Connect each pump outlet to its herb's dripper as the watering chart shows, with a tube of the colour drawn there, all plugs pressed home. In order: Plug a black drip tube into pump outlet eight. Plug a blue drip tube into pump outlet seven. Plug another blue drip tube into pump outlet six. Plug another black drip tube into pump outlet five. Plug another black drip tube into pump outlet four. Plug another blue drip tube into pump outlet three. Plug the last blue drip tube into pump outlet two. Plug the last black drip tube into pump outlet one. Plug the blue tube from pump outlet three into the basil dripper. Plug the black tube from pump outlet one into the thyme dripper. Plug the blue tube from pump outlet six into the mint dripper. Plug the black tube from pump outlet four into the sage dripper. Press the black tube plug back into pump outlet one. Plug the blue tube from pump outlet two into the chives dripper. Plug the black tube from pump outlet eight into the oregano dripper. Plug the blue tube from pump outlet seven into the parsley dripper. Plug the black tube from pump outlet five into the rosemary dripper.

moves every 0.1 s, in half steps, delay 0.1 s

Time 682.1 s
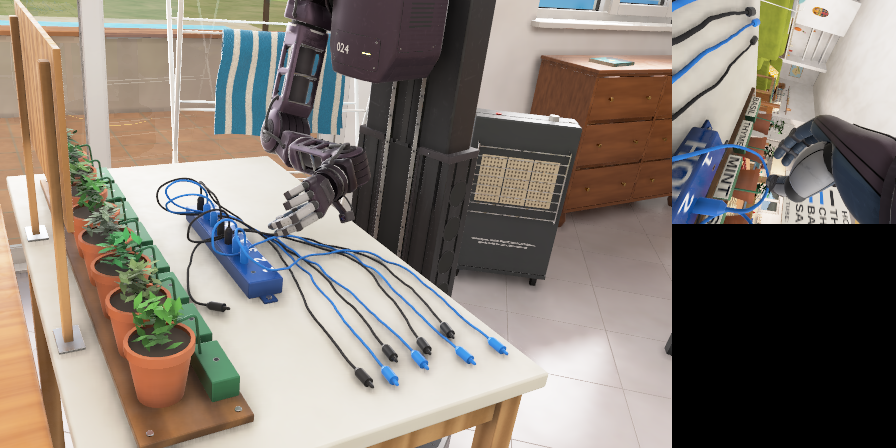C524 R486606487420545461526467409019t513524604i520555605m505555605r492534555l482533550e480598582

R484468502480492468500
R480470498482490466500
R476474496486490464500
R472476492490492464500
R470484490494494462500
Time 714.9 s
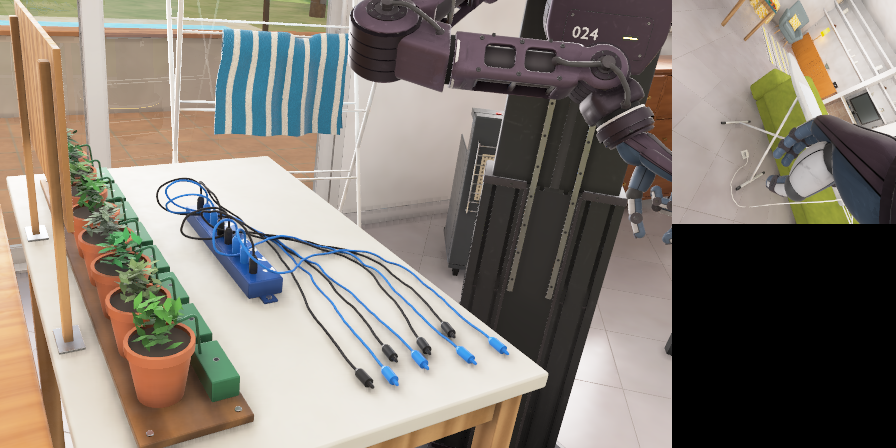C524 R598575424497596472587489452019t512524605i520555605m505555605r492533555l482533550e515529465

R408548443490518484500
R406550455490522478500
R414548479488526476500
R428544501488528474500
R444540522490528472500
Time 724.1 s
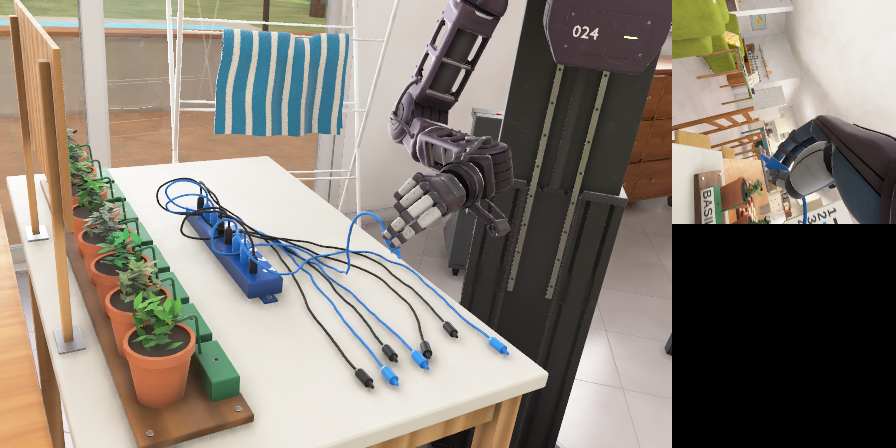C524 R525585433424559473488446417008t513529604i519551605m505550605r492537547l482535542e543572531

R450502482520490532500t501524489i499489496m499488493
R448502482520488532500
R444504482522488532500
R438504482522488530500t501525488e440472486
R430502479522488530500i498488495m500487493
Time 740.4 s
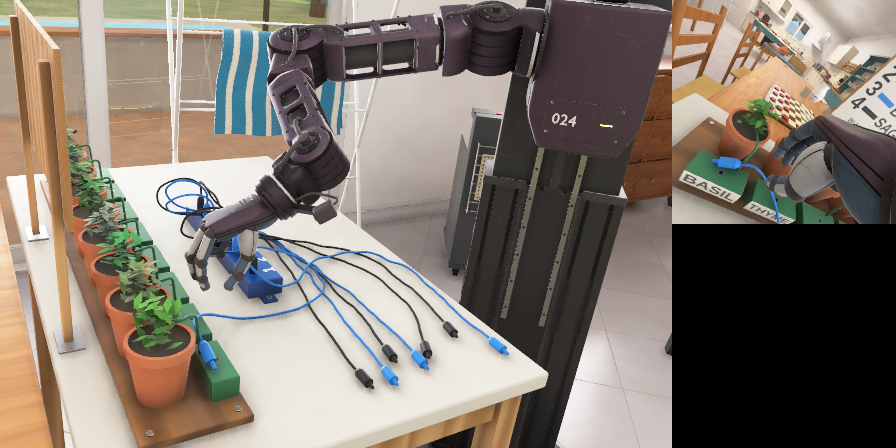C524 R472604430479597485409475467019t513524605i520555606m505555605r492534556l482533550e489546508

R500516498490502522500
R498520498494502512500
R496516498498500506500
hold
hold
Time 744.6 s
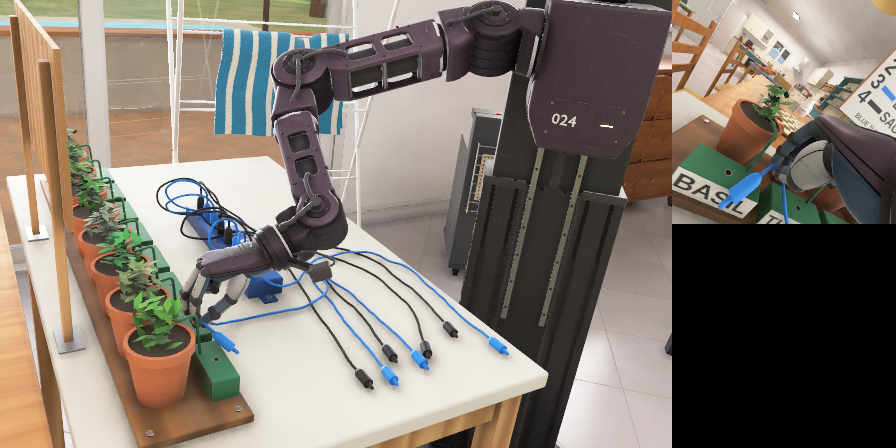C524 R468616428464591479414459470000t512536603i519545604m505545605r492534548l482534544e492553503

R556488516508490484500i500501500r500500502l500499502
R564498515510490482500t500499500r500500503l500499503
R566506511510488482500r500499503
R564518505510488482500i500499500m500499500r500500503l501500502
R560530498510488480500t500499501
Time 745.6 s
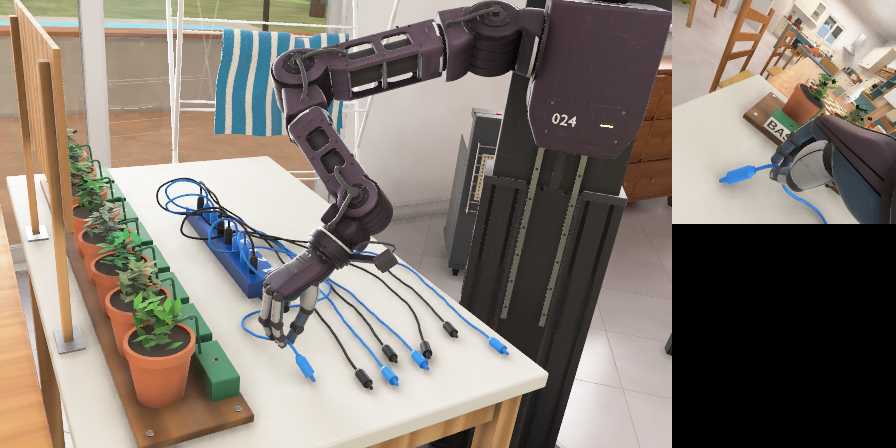C524 R496624430494599490414490450001t513533604i520547605m505546606r492534553l482533549e492554503

R504528500502498496500
R502518500
hold
R502502502
hold
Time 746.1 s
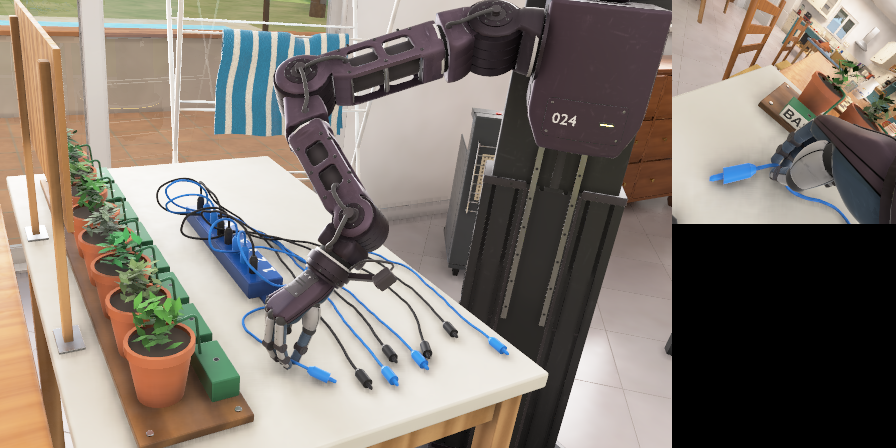C524 R497630430498600491415494448001t513533605i520546605m505546606r492534554l482533549e493556501

hold
hold
hold
Rt500498500i500502500m500501499l501500501
Rt500494500i500506500m500506500r500499501
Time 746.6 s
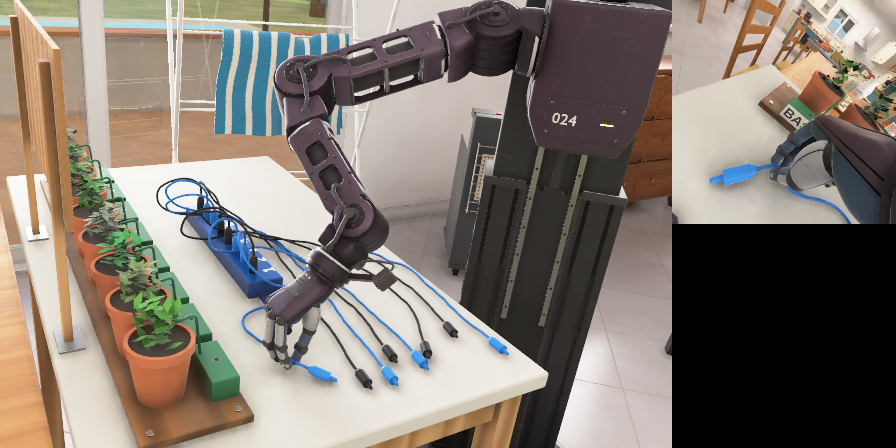C524 R497630430498600491415494448001t513533605i520546605m505546606r492534554l482533549e493556502

Rt500491500i500508500m500509500l500500501
hold
hold
hold
hold
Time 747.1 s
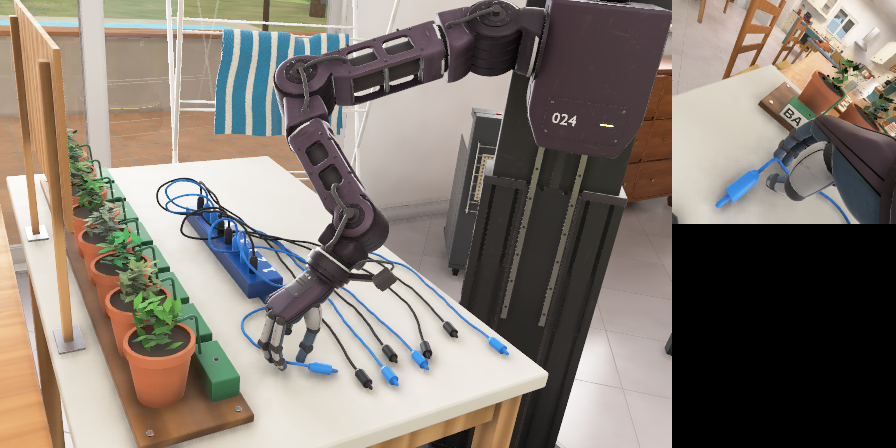C524 R497630430498600491415494448018t513524605i520555605m505555606r492533555l482533550e493556502

hold
hold
R502496500
R502488500
R502480500500498500500
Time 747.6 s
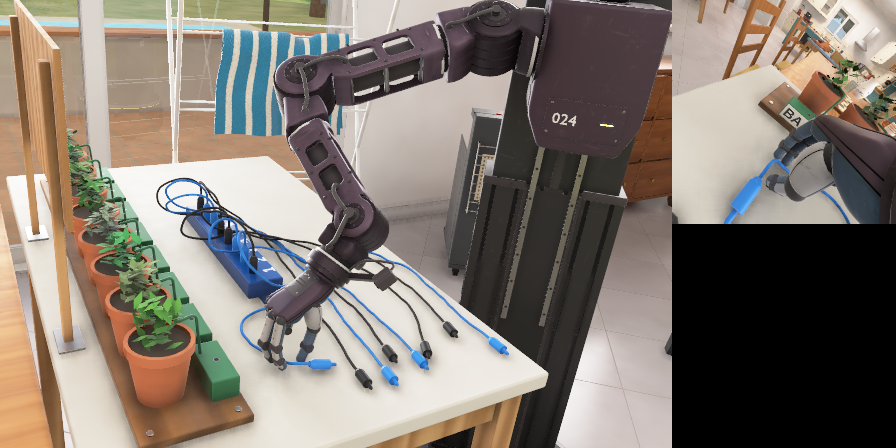C524 R497630430498600491415494448018t513524605i520555605m505555606r492533555l482533550e493556502

R500478500498486500500
R502482500498474498500
R502486500498466498500
R502488500498464498500
R504488498498462498500
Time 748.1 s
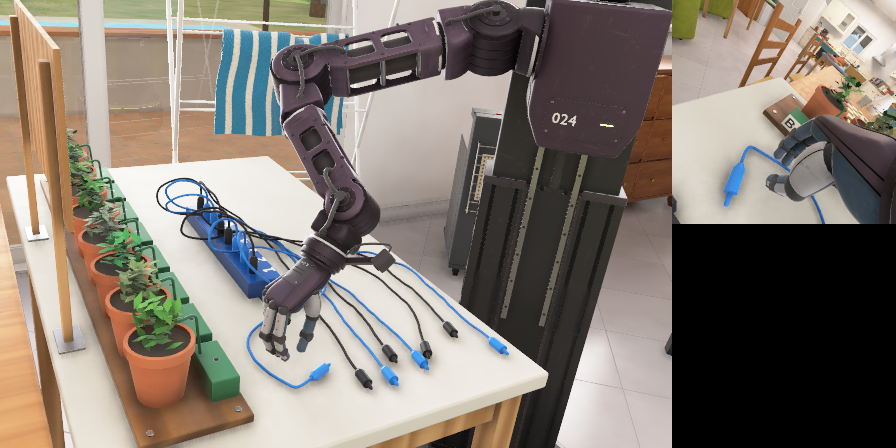C524 R497626430501600490426494433018t513524605i520555605m505555606r492533555l482533550e491553506

R506488498498460498500
R506488498498462498500
R506490498498462498500
R508492496500462498500
R506492494500462498500
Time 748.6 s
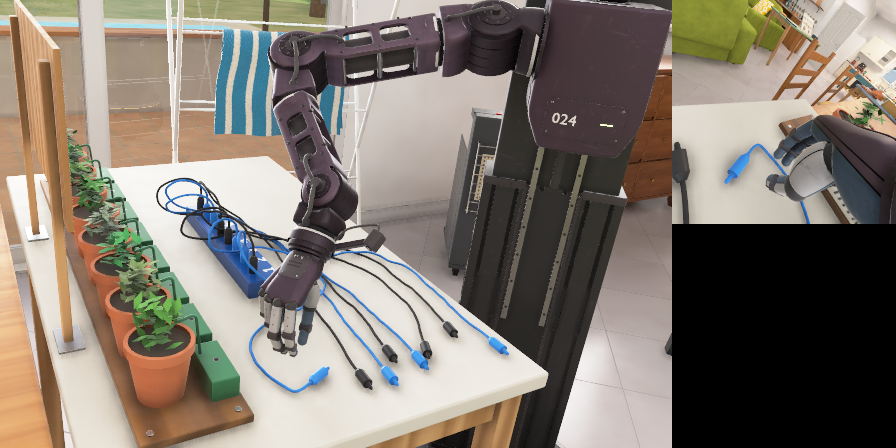C524 R498623430506599490452494413018t513524605i520555605m505555606r492533555l482533550e490548511

R506492494498466498500
R506494496498472498500
R508496498498478498500
R506496498500484498500
hold
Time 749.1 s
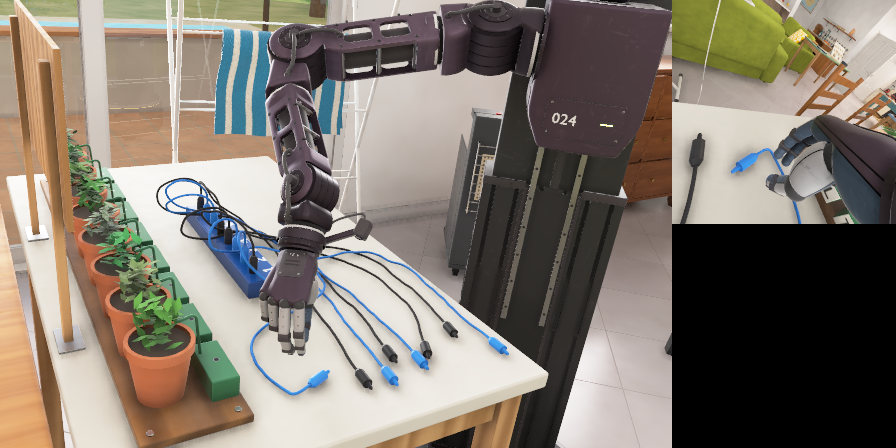C524 R500622428510599492476494403018t513524605i520555605m505555606r492533555l482533550e489545511

R502498500500496500500
hold
hold
R502500500
hold
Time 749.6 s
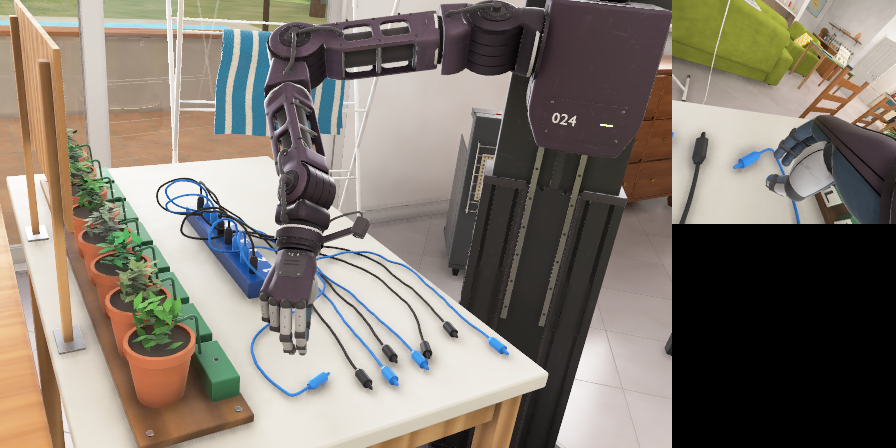C524 R500622428511599492478494403018t513524605i520555605m505555606r492533555l482533550e489545511

hold
R502500500
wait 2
R488484504
R470468508
R456454514
R452448516
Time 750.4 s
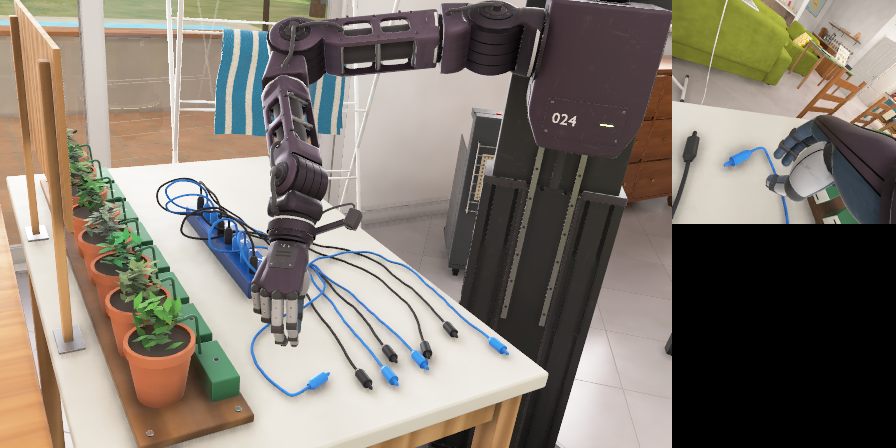C524 R496618429510599492478494403018t513524605i520555605m505555606r492533555l482533550e489543513

R458454514
R470466508
R486482504
hold
hold
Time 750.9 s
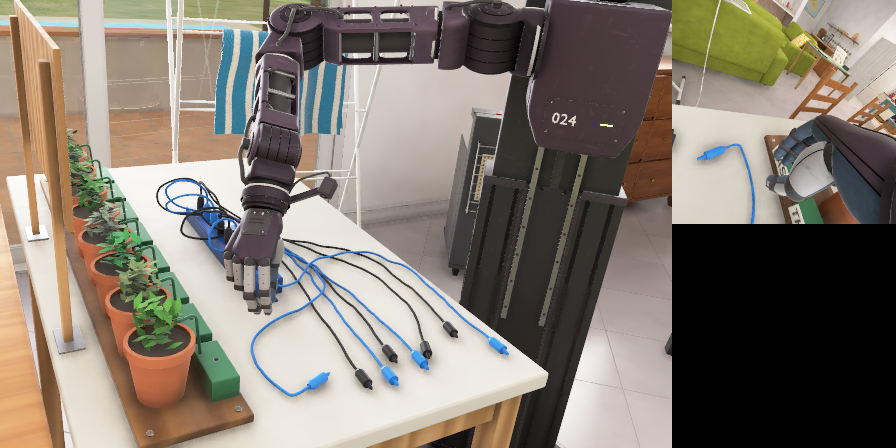C524 R487610432511599492478494403018t513524605i520555605m505555606r492533555l482533550e488538518

R502500500
hold
R504500496500496500500
R508500490500490500500
R512500482500480502500
R516502478502472502500e500500472
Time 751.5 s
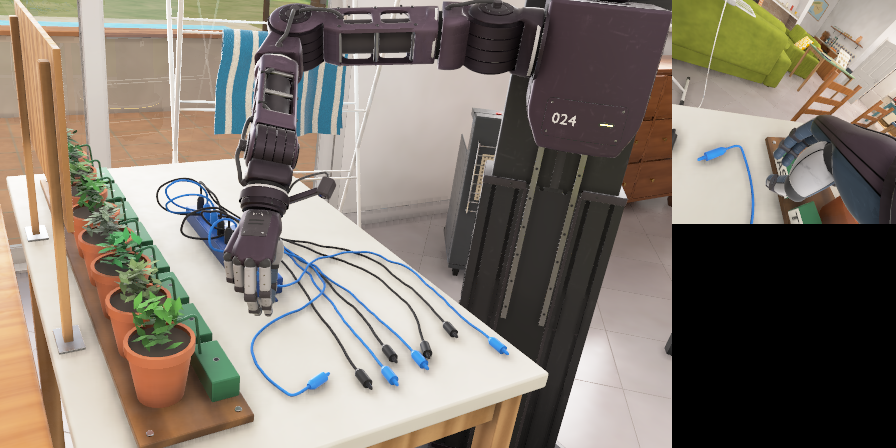C524 R488610431511599492483494402018t513524605i520555605m505555606r492533555l482533550e488539517

R516502476502466502500e500498464
R514500478500464502500e502504470
R512502480500462504500
R512502482500460502500
R514502482502460500500
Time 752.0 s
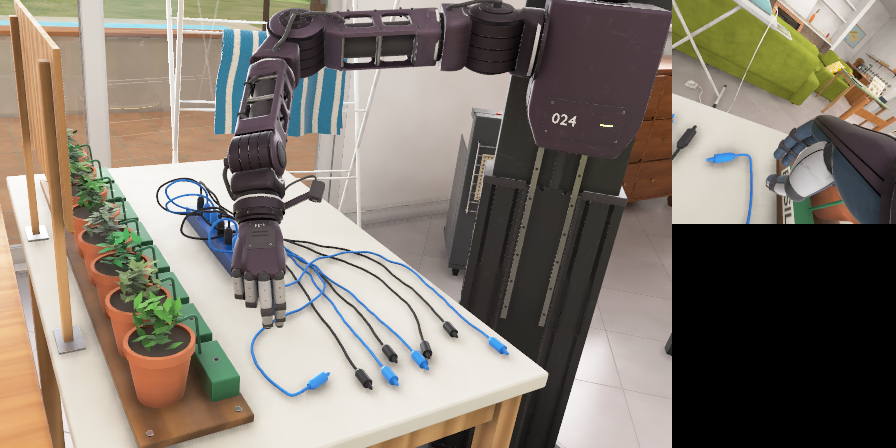C524 R491611425511599497513495401018t513524605i520555605m505555606r492533555l482533550e488540510

R514502484500460500500
R514502484500460500500
R514504484500462500500
R516506484500462498500
R516508482498460498500
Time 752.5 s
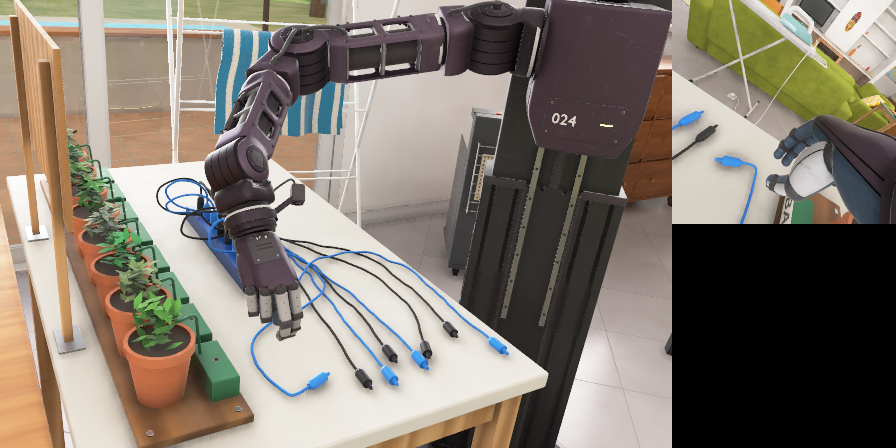C524 R494612421512599501548495412018t513524605i520555605m505555606r492533555l482533550e491546499

R518512482498460498500
R520518482498462496500
R524524486498464496500
R526532490496468496500
R524534496496476498500
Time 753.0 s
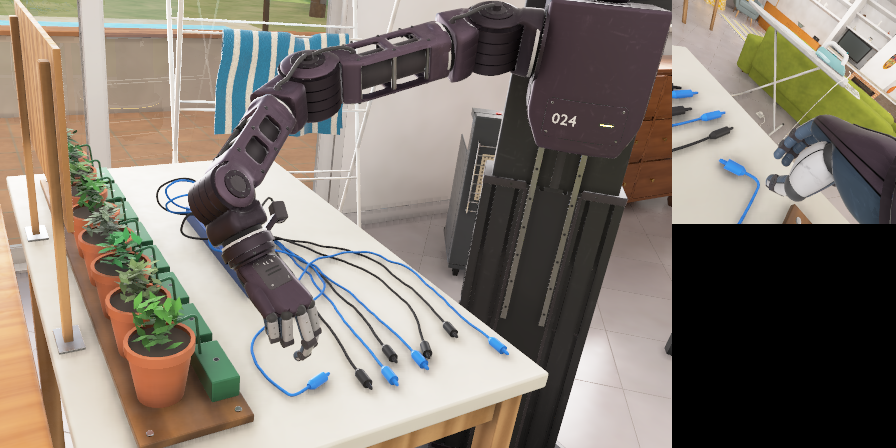C524 R499617417515599503573491433018t513524605i520555605m505555606r492533555l482533550e497553486

R520534504498486500500
R512524508500494500500e506508492
hold
R502500502
hold
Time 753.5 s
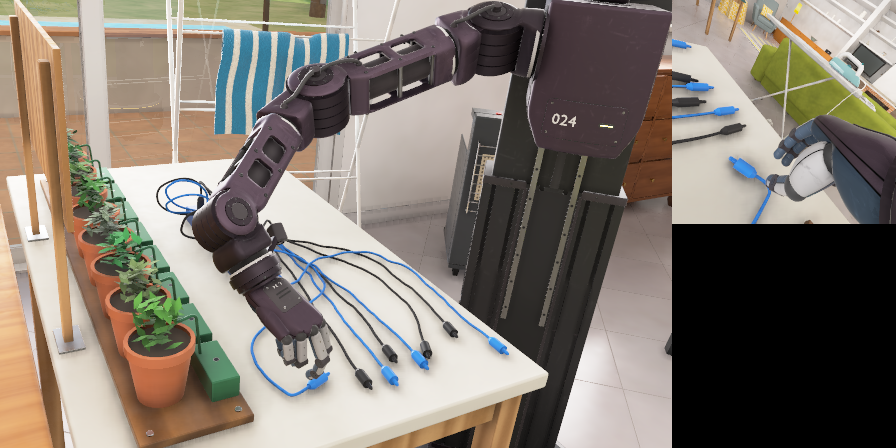C524 R502623417515599503577490438018t513524605i520555605m505555606r492533555l482533550e499555484

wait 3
R502498502
hold
hold
R512504512
R520514524
R524524532
R522530530500498500500
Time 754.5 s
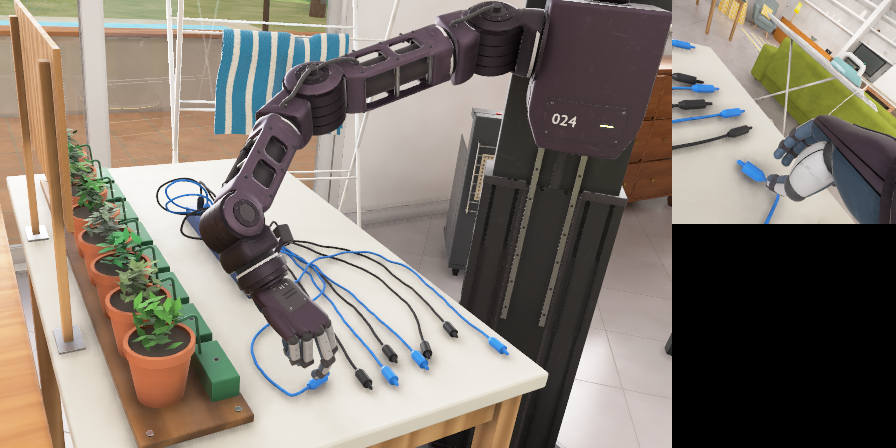C524 R504625421515599503577490437018t513524605i520555605m505555606r492533555l482533550e497556488

R516534520
R508534508
R504526502
R502516500
hold
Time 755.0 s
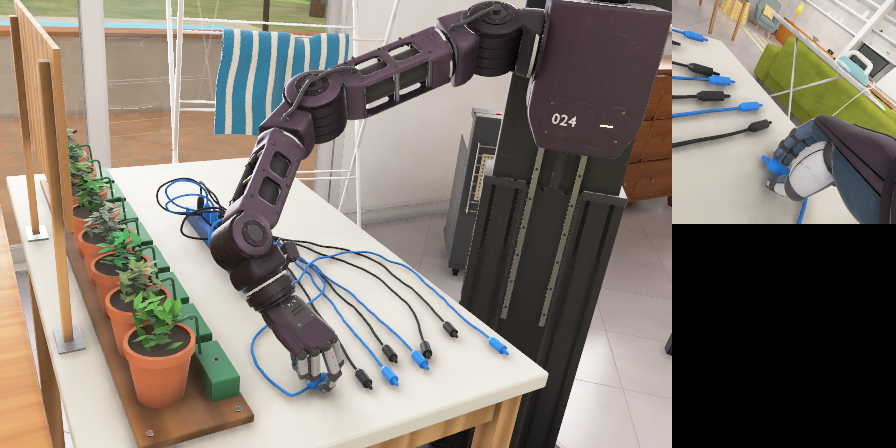C524 R506632423515599504578490438018t513524604i520555605m505555606r492533555l482533550e498559488

Rt499500500
hold
R502506500t499499500
hold
R504506500t499504500i500496500m500495499
Rt500503500
R504506500500500500500t500504500m500496500
Rt500505499m500498500
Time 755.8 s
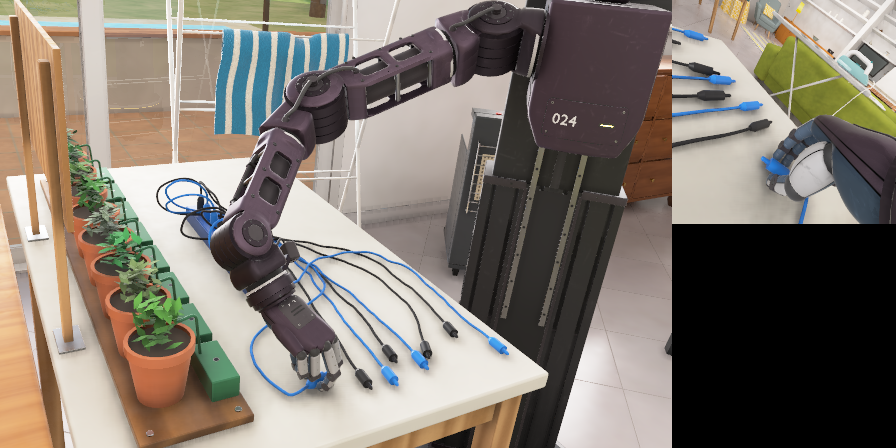C524 R506632424515599504578490438014t513525604i520552605m505551605r492533555l482533550e498559489

Rt502522492i499491497m500491496r500501499l500500499
Rt504535482i498483493m499484491r500500497l500500498
Rt505536479i497482491m499482489l501500498
Rt504533482i496482492r500500498l501500498
Rt504530485i495485493m499483491r500500498l501501498
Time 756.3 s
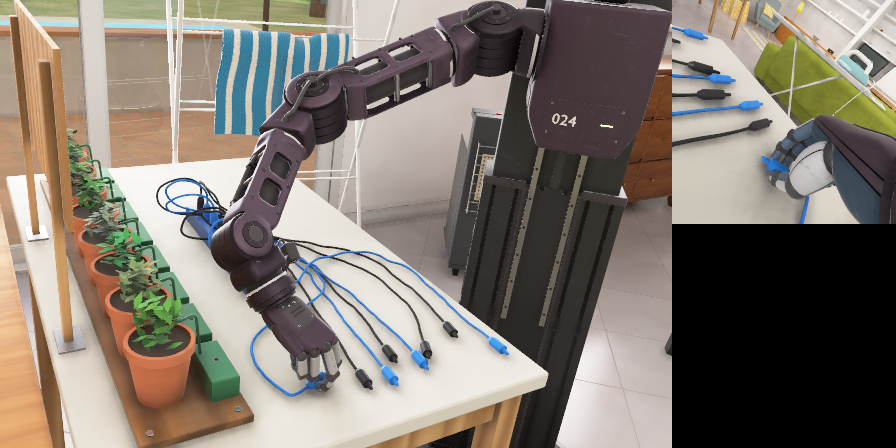C524 R506632424515599503578490438008t513529603i522549605m505550605r492534553l482533548e498559489

Rt503525488i496487495m500487493r500500498l500500498
R502500500t502520492i497490496m500489495r500500498l500500498
R502494500t502515495i499492498m499492497r500500498l500500498
R500484498t501511496i499494498m500494497r499500498
R500472496t501507498i499496499m500496498r499500498l500500498
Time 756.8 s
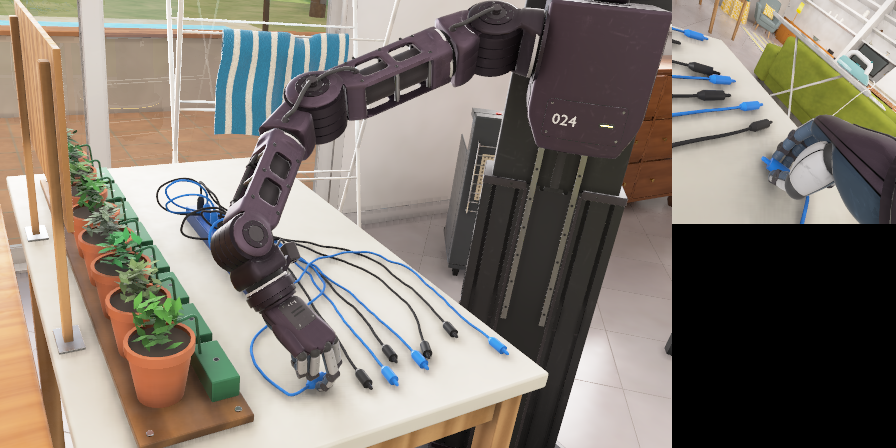C524 R506632424515599504578490438009t513529604i520550605m505550605r492534550l482534545e498559489

R500462496t500503499i499498499m500497499r500501499l500501499
R498454496t500504499i499497499
R498450496t501508498i499496498m500495498
R498452496t501512497i499494498m500494497r500501499e490470508
R498464498t501513496m500493497l500500499
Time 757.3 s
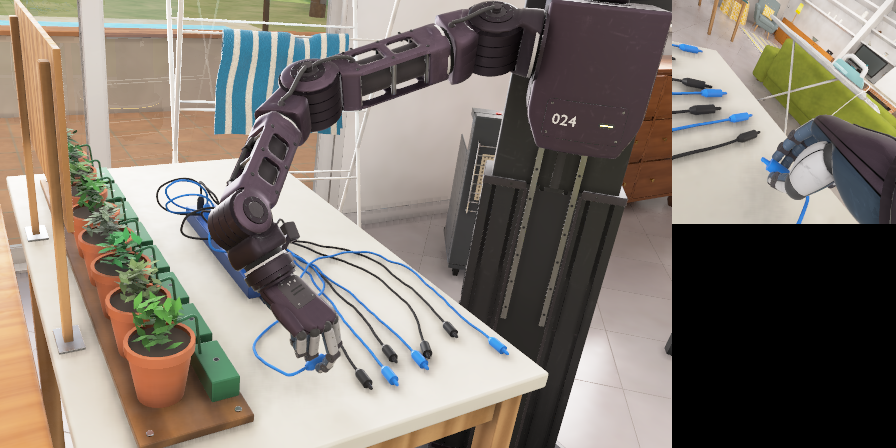C524 R505622422515599503578490438010t513527604i519550605m505550605r492535548l482535544e495553491

Rt501513496i499494498
Rr499501499
Rt501512496
Rt501511496m499494497
R502494502t501514496i499493498m499493497
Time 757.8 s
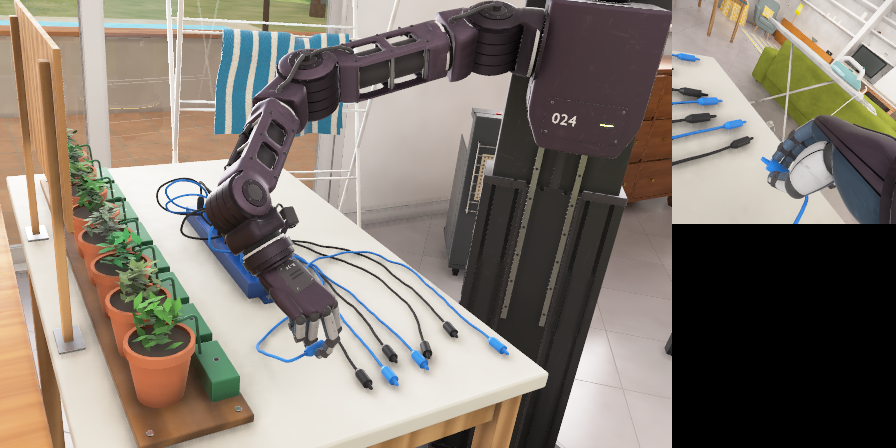C524 R505619422515599504578490438009t513528604i519550605m505550605r491536547l482535543e495551491

R502472502496502506500t502522491i498489496m499489495r500500501
R500448500490504514500t503528487i498486494m499486493
R500426500484504522500t503527487
R500416498480506528500t503526488r500501499
R500418496478508530500t502525489i498487495m503488494
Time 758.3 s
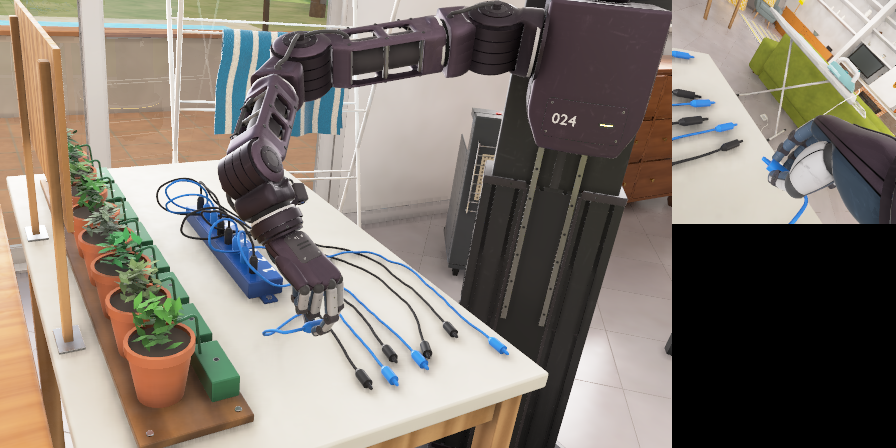C524 R504608422504600496577494437008t513529604i519549605m501548604r491536548l482535543e492546497

R498430494478508530500t502524490m503489495
R494444494478508530500t501522491i499489496m502491496
R492454494480508530500t500520492i499490496m499492496
R490460496478510530500t499517494i499492497m500493497
R486464496478510530500t499515495i499493497m500494497
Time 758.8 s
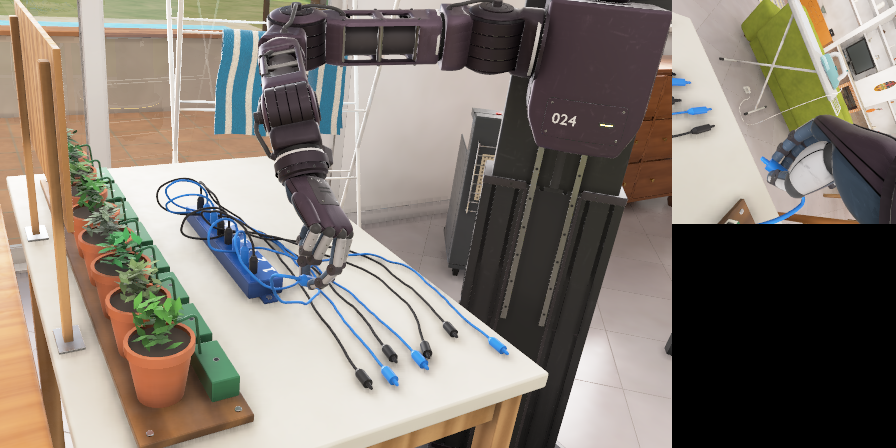C524 R501592420477595478573502431008t514528604i520549605m505548605r491537547l482535543e488537507

R482470498478510530500t499513495
R478476498478512532500t499513496i499495498m499495498
R474484498478512532500t500513496
R472490498478512530500t501517494i499493498m499493497
R472496500480512530500t501518493m500492496
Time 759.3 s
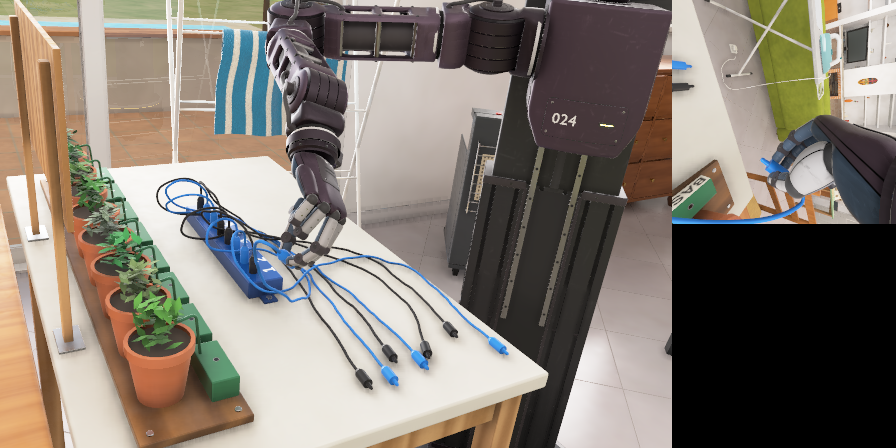C524 R494586418449578464563506423009t513528604i520549605m505549605r491537547l482535543e488536515

R470500500480514530500t501518493i499491497m500491496
R468506500480514532500t501517494i498492497
R468510500478514532500
R470516502478514532500t501518494
R472522502480514532500e502516488
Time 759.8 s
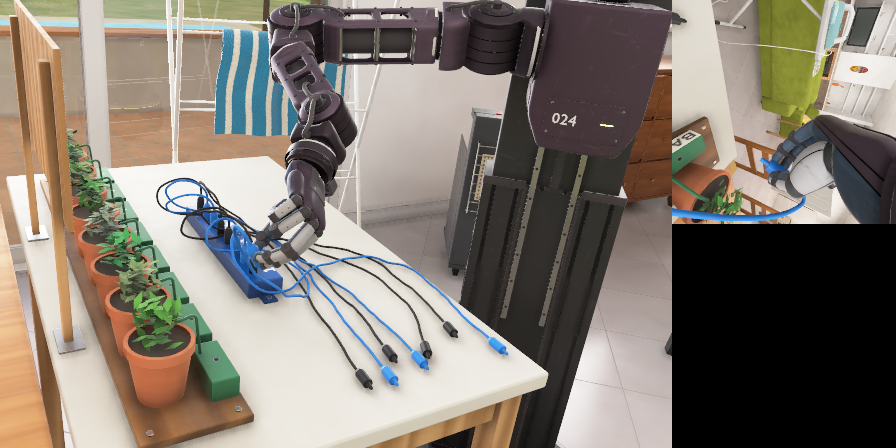C524 R486587418429557460553507416009t513528604i519549605m505549605r491537547l482535543e488538516

R474532502480516532500t502520492i499491496m499490495
R476538500480516532500
R476552502480516530500t501518493i499491497m500491496
R480558502482514530500
R486564500484512528500t501520492m500490495
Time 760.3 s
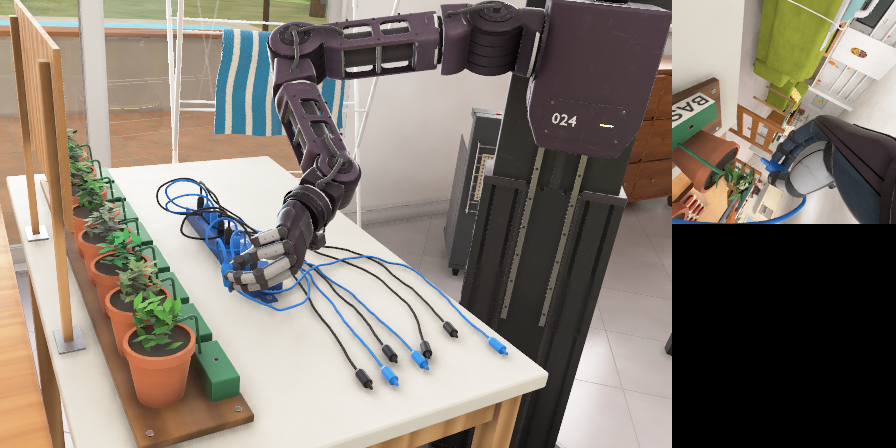C524 R478596419412529463539504408008t513528604i520549605m505549605r491537547l482535543e489545512

R492560498486510522500
R496554498492506514500t501517494i498492497m499491496
R498542500t501516494i498493497m499492496
R498522500t501515495m499493497
R500508502t501514496i499494498
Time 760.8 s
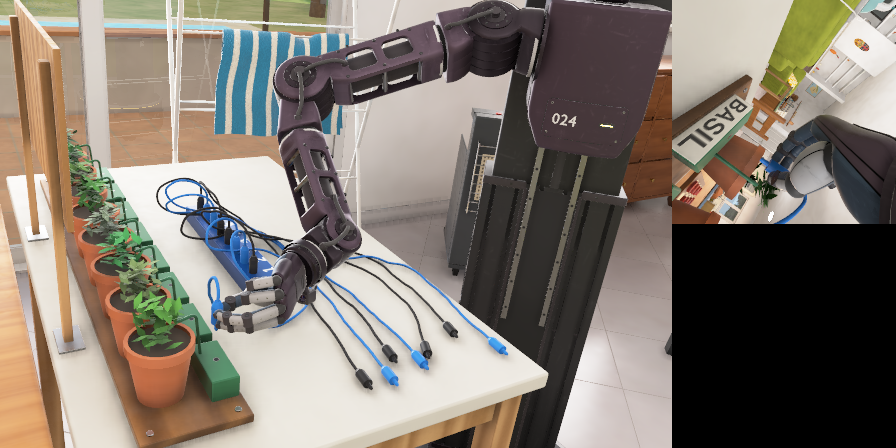C524 R475609419407515467534502406009t513528604i520549605m505549605r491537547l482535543e493557504

Rt501514495i499493498
Rt501516495m500492497
hold
R502502500t501513496i499494498m500493497
R504512502500500498500t501512496i499495498m500494497
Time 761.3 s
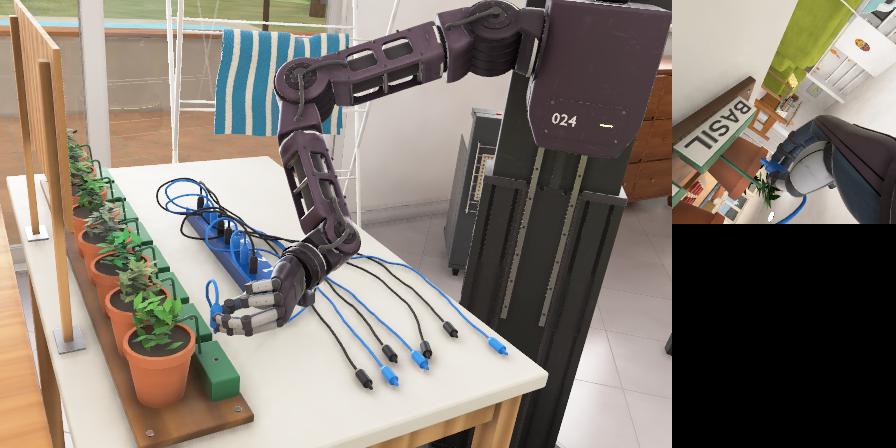C524 R475609419407515467534502406009t513528605i520549605m505549606r491537547l482535543e493557504

R504522502t500509497i499496498m500495498
R502528500500500498500t500508497m500496498
R502530500r500499501
R502524500t501513496i499495498m499494497
R502518502t502519493i499492497m499491496l500500501
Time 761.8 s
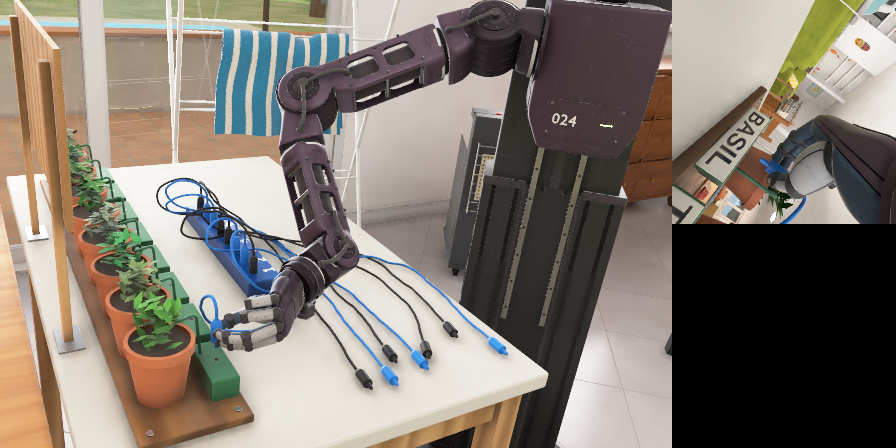C524 R476615419407516467534501406010t513527604i519549605m506549605r491536547l482535543e494560503

R502512502t503527489i498488496m499488494
Rt503528487i498487495m499487493r500501499
Rt503527488
Rt502523490i498489495m499489494l500500499
Rt502520492i498491496m499490495
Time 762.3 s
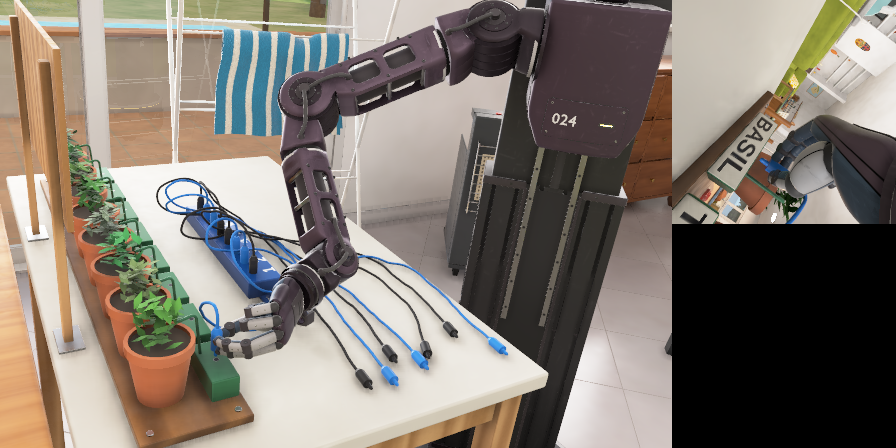C524 R476618419407516467534501406008t513529604i520548605m506549605r492536547l481535543e495562502

Rt501516494i498493497m499492496
R502500500t501513495i499495498m498494497
R502502498496500500500t501512496
R504504498494502498500t501513496m499493497
R504504498t501518494i499492497m500491496
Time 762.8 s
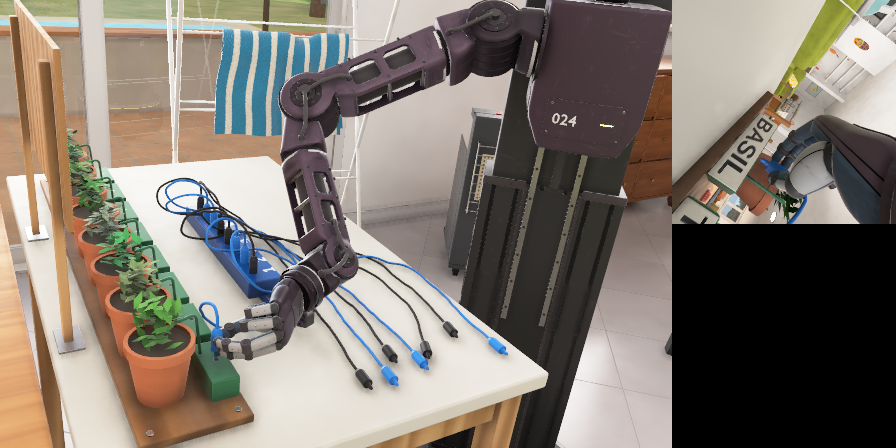C524 R476618419407516467534499406009t513528604i520549605m505549605r492536547l481535543e496563502

R502504500t502522491i498490496m500489495
R502504502498500500500
R502504502t502521492
R502502500t502519493i498491497
hold
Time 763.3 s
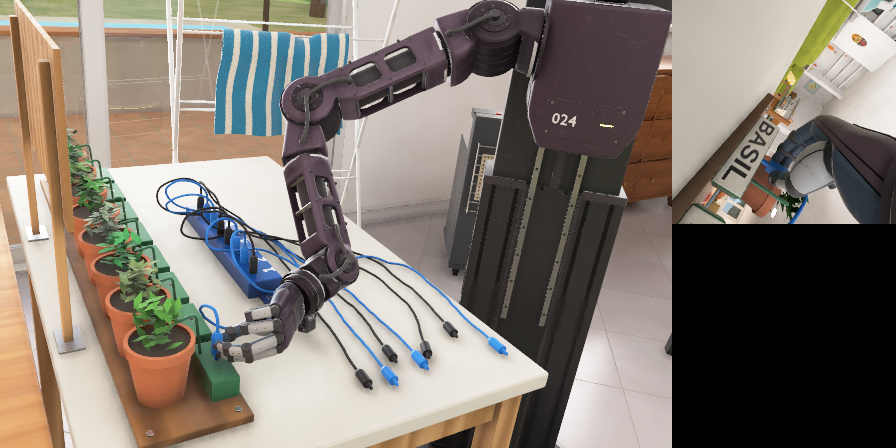C524 R476619419407516467533497406008t513528604i519548605m506549605r492536547l481535543e496564502

Rt502518494i499493498m499490496
Rt502517494m499491496
Rt502515495i500494498m499493497
Rt503522491i499491496m499489494l501500501
R500502500t504529486i498487495m498485492
Rm498485491l501500500
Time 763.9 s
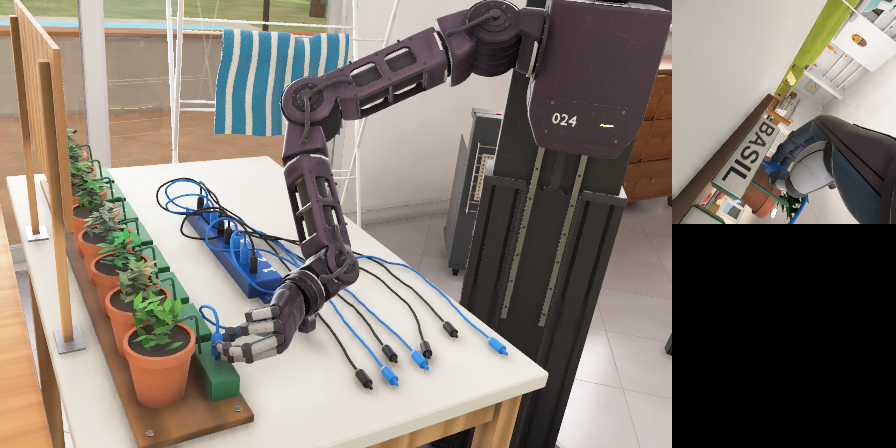C524 R476619419407516467533497406008t513528605i520548605m506549606r492536547l481535543e496564501

R500504500t505531484i497486494m500483491
R500506498t505534482i497485493m504483491
R500508498502500498500
R498508498t505531484m501484491
R498508500502500496500t505528487i498487495m500485492
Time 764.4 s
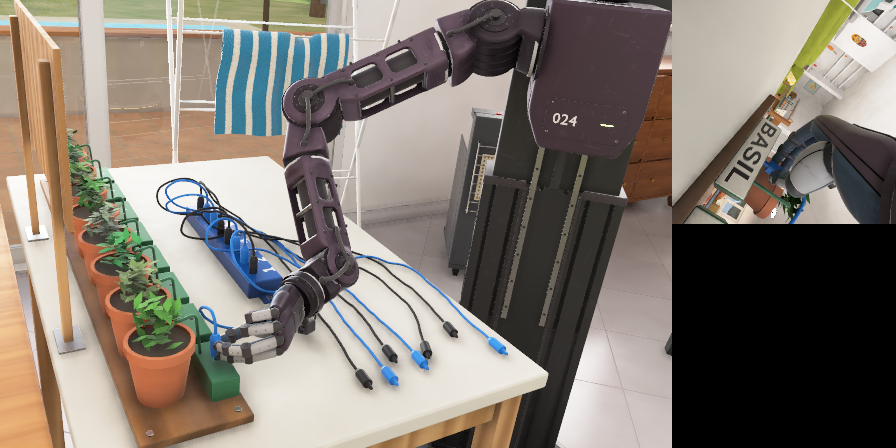C524 R476620419407517467533498406006t512529604i519547605m505548606r492536547l482535543e497564501

Rt504525489i499489496m500487493
Rt504523490i499490496
Rt504522491i499491496m502488494
Rt503519493i499492497m500490495
Rt503517494i499493497m499491496
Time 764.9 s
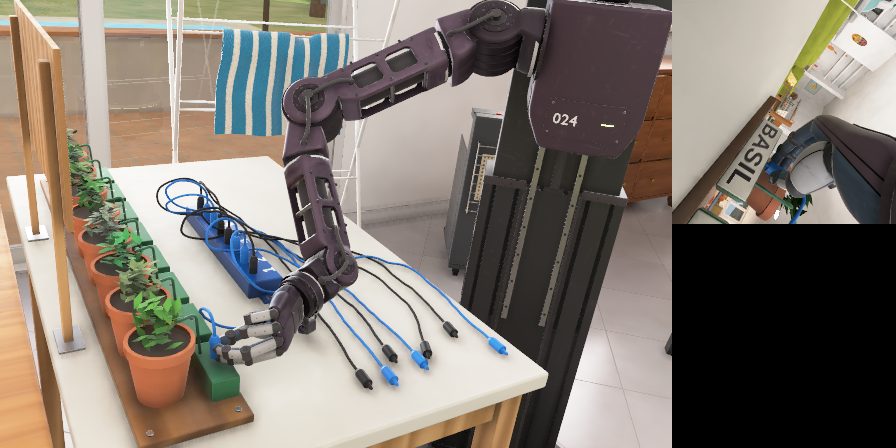C524 R476621419407518467533497406007t512529604i519547605m506548606r492536547l482535543e497564501

Rt503513496i500495498m499494497
R500502502t501505499i499498499m499498499
R500500502t500499500i499501500m500501500
R498498500t500497500i500503500m500503500
R498498500502500498500t500495500i500505500m501505500
R498492500504502486500t501495499i500507500m500506499r500498502l500500502e490478500
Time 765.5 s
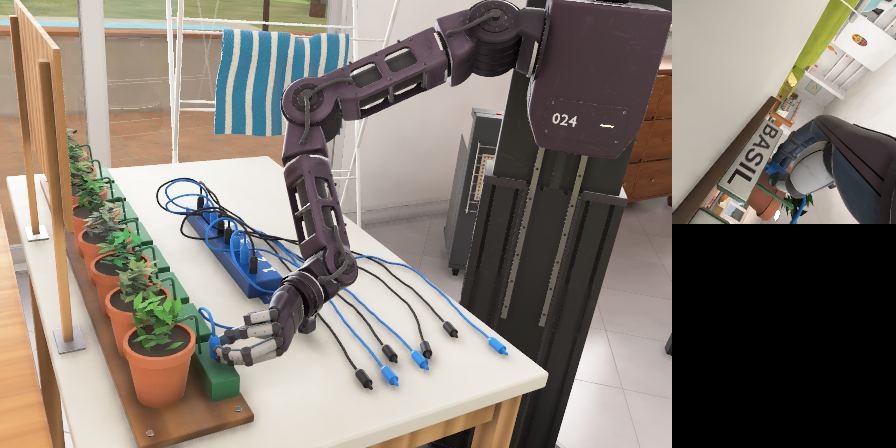C524 R476621419407518467533498406012t511526605i519550605m506551606r492536547l482535543e496564502

R500488500508506474500t501498499i500506500r500499503l500499502e486468504
R500484500512506468500t501500500i501502500m499501500r500498505l500498505
R502486498512506466500r500499503l500499503
R500486500512506464500r500498503
R500486500510506464500r500499503l500500501
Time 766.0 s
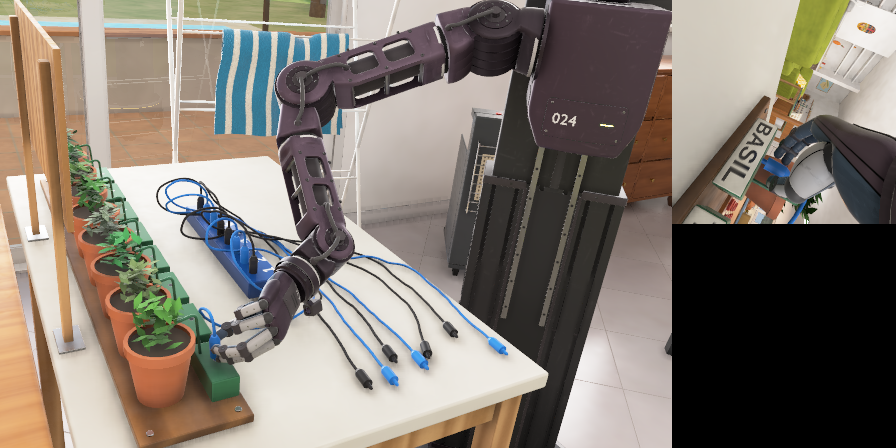C524 R475619419412539473529498404020t512523604i520555605m506555605r492534551l482533547e493558503

R498484498510506464500l500500501
R498486498510508464500
R498486500510506466500r500500501l501500501
R498486500510506466500l501500501
R498488500508506464500r500501501l500500501
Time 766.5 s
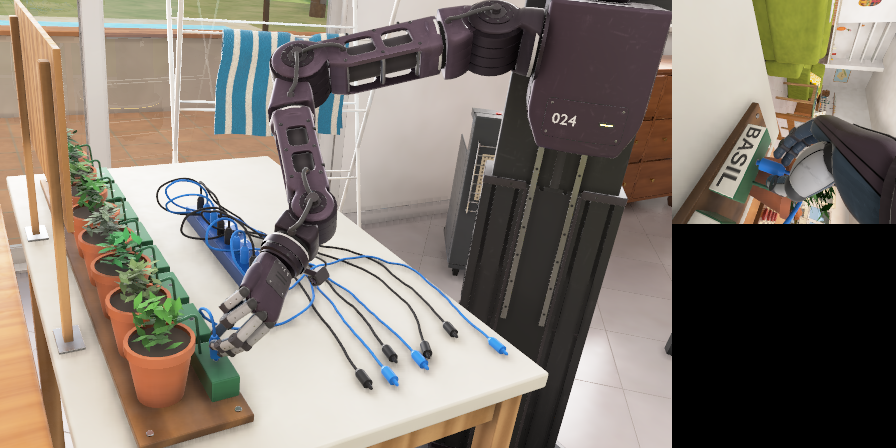C524 R475617419429568483523499403019t512523605i520555605m506555606r492533555l482533548e491549505

R498488500508508464500l500500501
R496490500508508464500l500500501
R498492500508508464500
R498496498506506464500
R498496498506506464500
